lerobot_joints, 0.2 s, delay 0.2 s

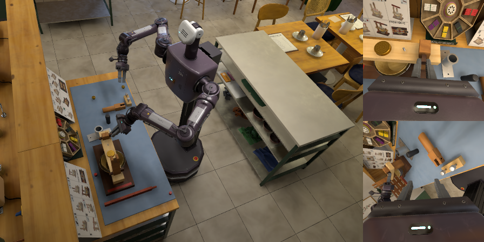R joints 99 129 -107 129 -57 26 -31, 311 -351 210, 42 58 -70, -64 -35 -68, 56. L joints 76 27 -89 101 -52 -49 -50, 575 -15 186, 69 -19 -70, -27 -96 0, 11. Torso joints 738. Base. Camera 929 809 1490, -46 -41 -79, -77 62 13
{"right_j1.pos": 99.1, "right_j2.pos": 128.6, "right_j3.pos": -107.2, "right_j4.pos": 129.1, "right_j5.pos": -57.3, "right_j6.pos": 25.7, "right_j7.pos": -31.0, "right_grip.pos": 51, "left_j1.pos": 76.1, "left_j2.pos": 26.7, "left_j3.pos": -89.2, "left_j4.pos": 101.5, "left_j5.pos": -52.5, "left_j6.pos": -49.1, "left_j7.pos": -50.2, "left_grip.pos": 10, "t1.pos": 738.1, "forward.pos": 0.0, "left.pos": 0.0, "turn_left.pos": 0.0}

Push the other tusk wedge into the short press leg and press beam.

{"right_j1.pos": 99.1, "right_j2.pos": 128.6, "right_j3.pos": -107.2, "right_j4.pos": 129.1, "right_j5.pos": -57.3, "right_j6.pos": 25.7, "right_j7.pos": -30.9, "right_grip.pos": 51, "left_j1.pos": 76.1, "left_j2.pos": 26.7, "left_j3.pos": -89.1, "left_j4.pos": 101.5, "left_j5.pos": -52.6, "left_j6.pos": -49.0, "left_j7.pos": -50.2, "left_grip.pos": 21, "t1.pos": 738.1, "forward.pos": 0.0, "left.pos": 0.2, "turn_left.pos": 0.0}
